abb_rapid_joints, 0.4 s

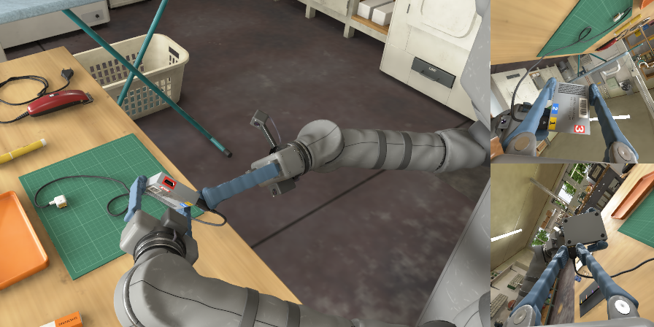R joints -19 -2 -5 116 -109 37 -44, 485 -57 157, 82 58 5, 42 -53 -73, 17. L joints 22 -2 -11 82 95 -92 -82, 566 -76 135, 14 -93 -33, 79 -10 60, 69. Camera 446 449 676, -2 -75 -66, -100 2 2
T_ROB_R: MoveAbsJ [-19.2,-2.2,-5.1,115.8,-109.0,36.9,-43.6], vmax, fine, tool0;
T_ROB_R: g_MoveTo 17.3;
T_ROB_L: MoveAbsJ [22.4,-2.4,-10.7,81.8,95.1,-91.9,-81.9], vmax, fine, tool0;
T_ROB_L: g_MoveTo 68.7;

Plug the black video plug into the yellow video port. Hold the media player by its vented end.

T_ROB_R: MoveAbsJ [-18.4,-1.6,-5.0,113.7,-102.4,36.6,-52.3], vmax, fine, tool0;
T_ROB_R: g_MoveTo 0.0;
T_ROB_L: MoveAbsJ [22.3,-2.9,-10.2,81.6,94.4,-91.0,-84.4], vmax, fine, tool0;
T_ROB_L: g_MoveTo 59.1;
